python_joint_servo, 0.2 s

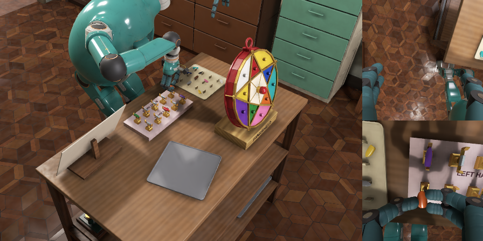R joints 118 72 -78 130 -80 84 -5, 394 -145 73, 1 0 -100, -1 -100 0, 9, tips 0 -14 129, 12 12 131, -12 13 131. L joints 114 115 -60 122 -62 103 -51, 362 378 211, 1 0 -100, 0 -100 0, 126, tips 0 75 145, 12 -74 147, -12 -74 147. Torso joints 364. Base. Camera 1063 -1255 1090, -35 64 -68, 87 50 2
right.servo_j([2.064, 1.252, -1.358, 2.267, -1.394, 1.469, -0.087])
right.gripper.move(0.009)
right.move_thumb(0.000, -0.014, 0.129)
right.move_index(0.012, 0.012, 0.131)
right.move_middle(-0.012, 0.013, 0.131)
left.servo_j([1.992, 2.001, -1.045, 2.124, -1.085, 1.793, -0.884])
left.gripper.move(0.126)
left.move_thumb(0.000, 0.075, 0.145)
left.move_index(0.012, -0.074, 0.147)
left.move_middle(-0.012, -0.074, 0.147)
torso.move(0.364)
base.move(0.000, 0.000, 0.000)

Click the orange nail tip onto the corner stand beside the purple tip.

right.servo_j([2.058, 1.269, -1.360, 2.283, -1.399, 1.463, 0.034])
right.gripper.move(0.000)
right.move_thumb(0.000, -0.011, 0.128)
right.move_index(0.012, 0.009, 0.130)
right.move_middle(-0.012, 0.009, 0.130)
left.servo_j([1.993, 2.000, -1.045, 2.124, -1.085, 1.794, -0.883])
